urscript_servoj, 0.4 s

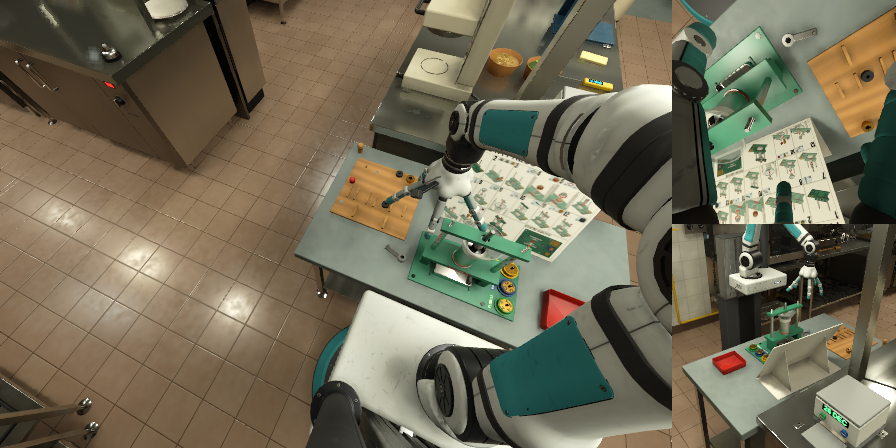R joints -20 4 123 -3 55 20, 438 130 312, -3 -6 -100, 100 4 -3, 158, tips 0 -90 146, 113 -36 129, 53 72 147, -53 73 147, -112 -37 130. Torso joints 722. Base. Camera 0 214 890, 43 19 -88, 41 -91 0
servoj([-0.3567, 0.0746, 2.1485, -0.0567, 0.9645, 0.3500])
rq_move(0)
set_thumb([0.000, -0.090, 0.146])
set_index([0.113, -0.036, 0.129])
set_middle([0.053, 0.072, 0.147])
set_ring([-0.053, 0.073, 0.147])
set_little([-0.112, -0.037, 0.130])
set_torso([0.722])
set_base([0.000, 0.000, 0.0000])

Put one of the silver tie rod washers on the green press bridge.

servoj([-0.3527, 0.0729, 2.1501, -0.0557, 0.9641, 0.3454])
set_middle([0.053, 0.072, 0.146])
set_little([-0.112, -0.036, 0.130])
set_base([-0.009, 0.090, -0.0002])
